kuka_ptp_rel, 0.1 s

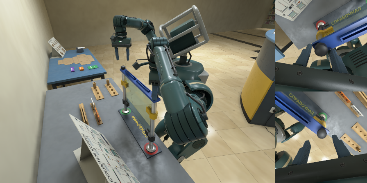R joints 154 33 -118 96 142 -98 160, 359 -154 444, -2 1 -100, 96 -27 -2, 56. L joints 126 55 -69 129 143 -111 -110, 216 199 391, -1 0 -100, -33 -94 0, 46. Torso joints 362. Base. Camera 340 710 721, -7 -85 -52, -100 9 0

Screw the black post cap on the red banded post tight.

R: PTP_REL {A1 -0.07, A2 -0.04, A3 -0.02, A4 -0.07, A5 -0.03, A6 0.02, A7 -0.04}
L: PTP_REL {A1 1.56, A2 0.10, A3 -1.83, A4 -0.07, A5 0.11, A6 0.59, A7 10.81}
